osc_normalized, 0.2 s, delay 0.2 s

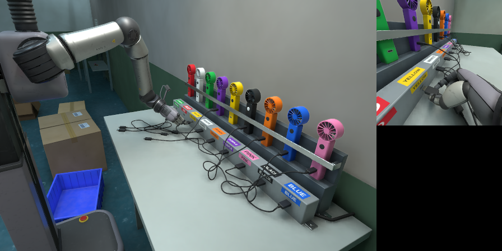R 555 -123 841, 73 -4 -69, -6 -100 -1, 6, tips 13 26 104, 13 51 105, 6 38 52, -8 36 47. Base. Camera 107 -941 1269, 45 78 -43, 87 -49 1

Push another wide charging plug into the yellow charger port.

[0.018, 0.002, 0.000, 0.000, 0.000, 0.000, 1.00, 0.000, 0.000, 0.000, 0.000, 0.000, 0.000, 0.000, 0.000, 0.000, 0.000, 0.000, 0.000, 0.000, 0.000, 0.000]
